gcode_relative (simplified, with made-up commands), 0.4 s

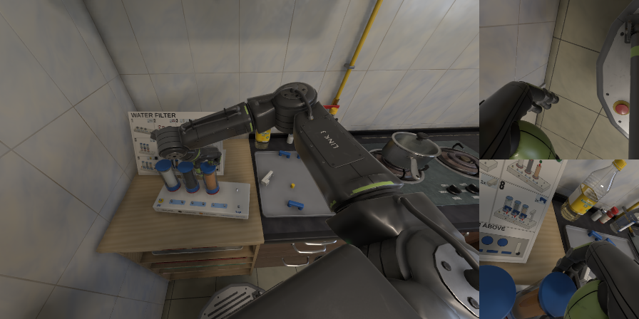R 504 -95 999, -1 -1 -100, 53 -85 0, 50, tips 15 13 124, 24 78 125, 6 78 125, -10 42 56, -22 42 51. L 28 257 487, -76 -24 -61, -39 -59 71, 96, tips 15 12 123, 21 -106 124, 4 -106 125, -13 -107 122, -28 -104 102. Base. Head -25 45. Camera 97 -33 1439, 64 -30 -71, -42 -91 0

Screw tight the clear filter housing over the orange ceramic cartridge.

T1 G91 G1 X0.4 Y-0.4 Z0.9 A0.0 B-0.8 C-24.8 S35.0
T2 G91 G1 X0.1 Y0.4 Z-0.3
